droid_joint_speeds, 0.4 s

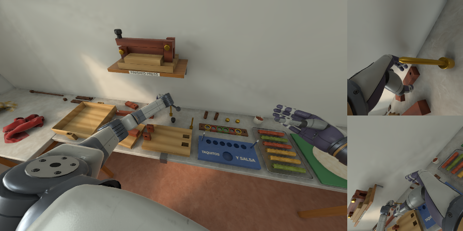R joints 19 30 5 130 -119 68 -89, 521 -163 368, 26 96 -9, 92 -27 -27, 96, tips 15 -12 123, 21 106 124, 4 106 125, -13 107 122, -28 104 102. L joints 44 34 -44 70 -1 -73 30, 683 428 57, -6 57 -82, -97 -22 -9, 53, tips 15 -13 124, 24 -81 126, 6 -81 125, -10 -40 66, -21 -39 59. Torso joints 783. Base. Head 26 46. Camera 123 35 636, 63 30 -71, 43 -90 0

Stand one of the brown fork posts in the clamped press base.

[0.00, 0.00, 0.00, 0.00, 0.00, 0.00, 0.00, 0.00, 0.000, 0.000, 0.000, 0.000, 0.000, 0.000, 0.000, 0.000, 0.000, 0.000, 0.000, 0.000, 0.000, 0.000, 0.000, 0.04, 0.06, 0.05, -0.17, 0.06, 0.18, -0.09, 0.45, 0.000, 0.000, 0.000, 0.000, 0.000, 0.000, 0.000, 0.000, 0.000, 0.000, 0.000, 0.000, 0.000, 0.000, 0.000, 0.000, 0.000, 0.000, 0.000, 0.00, 0.00]
